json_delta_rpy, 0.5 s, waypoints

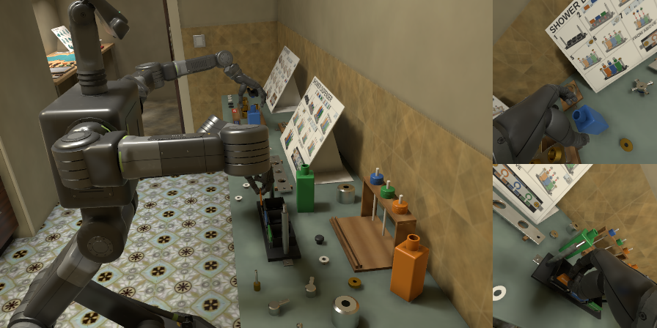R 402 24 908, 7 -14 -99, 100 0 7, 0, tips 15 38 124, 24 54 125, 6 52 125, -10 43 56, -22 42 51. L 440 646 973, 0 0 -100, -100 3 0, 71, tips 15 -4 125, 23 -90 126, 6 -90 125, -10 -40 66, -21 -39 60. Base. Camera 315 -964 1470, 5 90 -43, 99 -8 -7

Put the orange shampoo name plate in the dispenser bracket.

{"right": {"position": {"x": 2.2, "y": -0.9, "z": -6.2}, "rotation": {"roll": -0.8, "pitch": 0.4, "yaw": 2.3}, "thumb": {"thumb_x": 0.8, "thumb_y": 13.6, "thumb_z": -5.0}, "index": {"index_x": -1.8, "index_y": -5.6, "index_z": -2.5}, "middle": {"middle_x": -0.5, "middle_y": -8.7, "middle_z": -4.7}, "ring": {"ring_x": -0.2, "ring_y": 0.2, "ring_z": -0.2}, "little": {"little_x": 0.4, "little_y": 0.0, "little_z": -0.1}}, "left": {"position": {"x": 0.1, "y": 0.0, "z": -0.3}, "thumb": {"thumb_x": 0.1, "thumb_y": 0.3, "thumb_z": 0.0}, "index": {"index_x": 0.0, "index_y": -0.2, "index_z": 0.0}, "middle": {"middle_x": 0.0, "middle_y": -0.2, "middle_z": 0.3}, "ring": {"ring_x": -0.1, "ring_y": 0.0, "ring_z": 0.0}, "little": {"little_x": 0.0, "little_y": 0.0, "little_z": -0.5}}, "base": {"forward": 0.0, "left": 0.1, "turn_left": 0.0}}
